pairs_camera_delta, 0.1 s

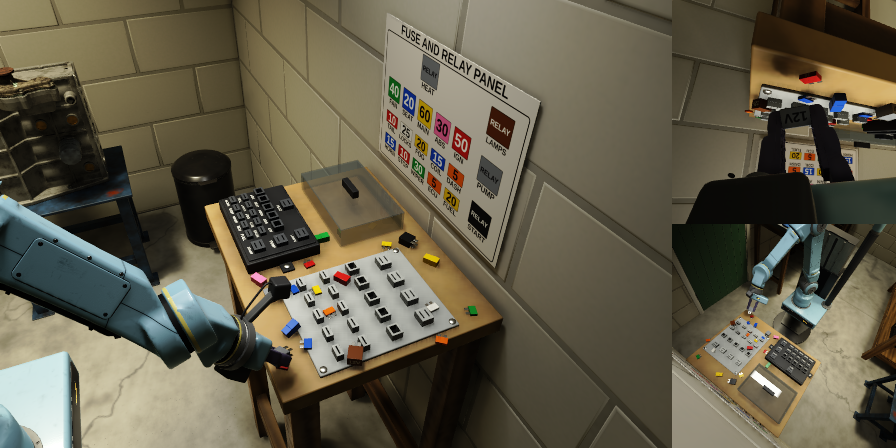R -80 192 723, 54 40 74, -73 -21 65, 21. Base. Camera 1509, 0 -78 -63

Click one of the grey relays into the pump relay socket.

position x=-4 y=-21 z=+13 rotation rx=-8.8 ry=-8.6 rz=-6.5 grip=-21 | base forward=+0 left=+0 turn_left=+0.0
